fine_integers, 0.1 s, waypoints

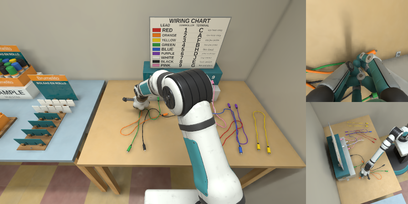R 674 273 852, 36 12 -93, 58 -81 12, 15, tips 0 24 106, 12 -4 147, 8 9 147, 5 -9 127, 23 9 80. Base. Head 0 45. Camera 23 188 1557, 71 0 -71, 0 -100 0
67410,27269,85159,29253,9727,6049,1469,0,2394,10567,1197,-445,14703,753,941,14652,502,-869,12701,2280,926,8036,0,0,0,12,7846

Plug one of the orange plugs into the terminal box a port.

67303,27262,84902,29263,9693,5984,2292,0,2789,9788,1494,-252,14792,699,901,14653,1188,-1596,11492,2079,630,9321,4,-3,1,-68,7911
